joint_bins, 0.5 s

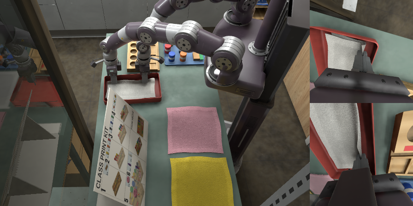R joints -34 64 17 71 18 27 -7, 435 99 31, -5 13 -99, 42 -90 -14, 4. L joints -6 81 8 45 -9 51 -143, 585 160 30, -5 13 -99, 42 -90 -14, 5. Torso joints 793. Base. Camera 77 967 1120, 19 -55 -81, -94 -33 0

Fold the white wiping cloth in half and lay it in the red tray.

129 127 129 128 131 128 125 62 128 131 125 124 131 133 126 62 128 128 128 128
